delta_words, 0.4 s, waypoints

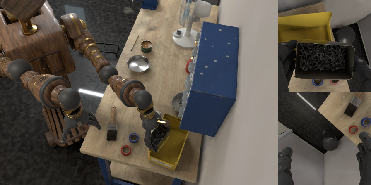R -231 948 490, 0 100 0, 86 0 50, 126, tips 0 -75 145, 23 74 147, 0 74 147, -23 74 147. L 99 1051 511, 31 91 -28, -58 -5 -81, 102, tips 0 58 146, 23 -58 147, 0 -62 148, -23 -63 148. Camera 1253, 1 81 59, 100 -1 0

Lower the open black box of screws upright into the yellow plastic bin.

R left 1 down 10 away 1 tipaway 0 L left 1 down 7 away 1 tipaway 0 close 14t500477500i500512501m500512502r500511501
